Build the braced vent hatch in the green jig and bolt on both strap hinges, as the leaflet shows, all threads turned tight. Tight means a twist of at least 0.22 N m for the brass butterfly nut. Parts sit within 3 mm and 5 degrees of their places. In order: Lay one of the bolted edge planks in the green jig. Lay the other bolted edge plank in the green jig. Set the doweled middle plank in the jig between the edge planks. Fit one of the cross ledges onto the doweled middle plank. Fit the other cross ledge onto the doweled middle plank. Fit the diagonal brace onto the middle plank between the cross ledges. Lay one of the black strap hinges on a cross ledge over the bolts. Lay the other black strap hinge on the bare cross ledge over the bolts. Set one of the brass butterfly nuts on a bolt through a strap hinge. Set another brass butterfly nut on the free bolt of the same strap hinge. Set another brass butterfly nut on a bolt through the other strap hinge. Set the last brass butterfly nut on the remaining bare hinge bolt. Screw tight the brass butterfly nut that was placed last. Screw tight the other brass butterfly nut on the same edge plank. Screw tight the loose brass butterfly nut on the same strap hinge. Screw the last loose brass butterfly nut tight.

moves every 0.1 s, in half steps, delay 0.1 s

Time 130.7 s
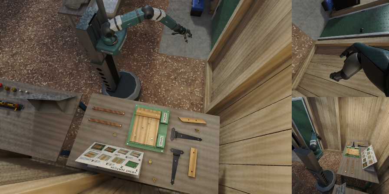C567 R616814535547580463562500578044t515506624i515587625m506544574e509716514

R500500497 B551496421
B552496419
B552496419
B553496418
B553495417
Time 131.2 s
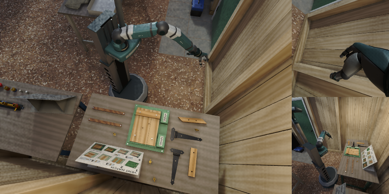C567 R642815459534580450583500556044t515506624i515587625m506544574e533716472

B553495417
B553495419
B553496422
B551496423
B549496424
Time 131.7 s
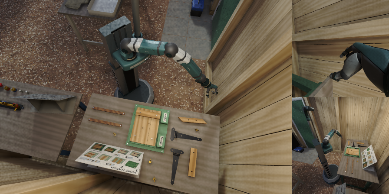C567 R643815368515580442597500524044t515506624i515587625m506544574e544716412

B547496427
B546496431
B543496435
B540497439
R499498502 B536497445
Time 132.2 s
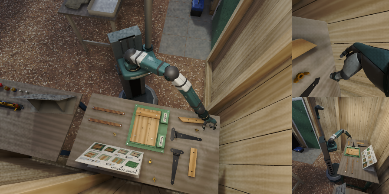C567 R623815304499580440600500499044t515506624i515587625m506544574e540716377

B533497450
B530498456
B527498464
B522498469
R500498503 B518499476
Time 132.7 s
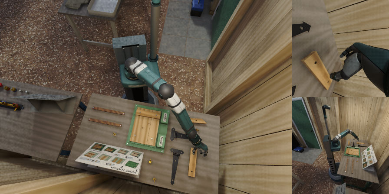C567 R597815260488580441598500480044t515506624i515587625m506544574e530716347

B514499482
B510499487
R500500500 B505499491
hold
R500498503
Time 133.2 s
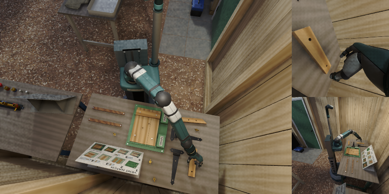C567 R586815245484580442596500473044t515506624i515587625m506544574e525716337

hold
hold
hold
hold
hold
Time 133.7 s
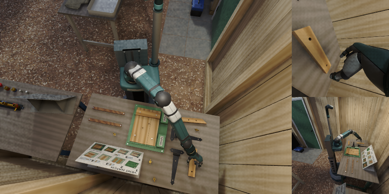C567 R586815245484580442596500473044t515506624i515587625m506544574e525716337

hold
R510514510500498500500 B500500500
R519530521500496500500
R522542524499494502500
R519544521499494502500
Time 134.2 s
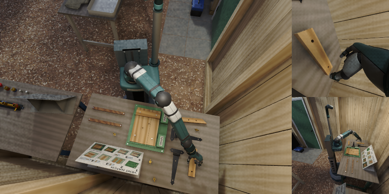C567 R588819248485580442597500475044t515506624i515587625m506544574e527719337

R511540513
R505532504
R502518501
R500506500
hold
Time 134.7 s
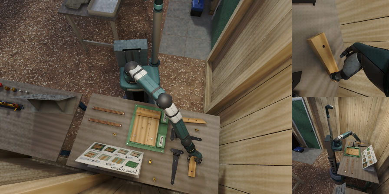C567 R590827250486580441597500477044t515506624i515587625m506544574e528725337

hold
hold
R502512501
R502524501498500499500
R502530501
R502530501
